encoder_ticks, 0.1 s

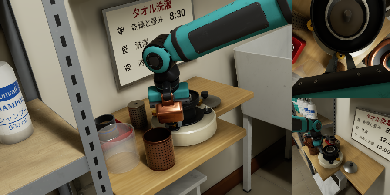R joints -16 3 108 -8 65 -118, 666 141 75, 10 -10 -99, -69 -72 0, 25. Camera 59 667 518, 74 -54 -40, -64 -75 -16
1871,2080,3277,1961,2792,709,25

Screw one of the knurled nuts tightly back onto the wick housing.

1865,2101,3251,1952,2849,1094,16
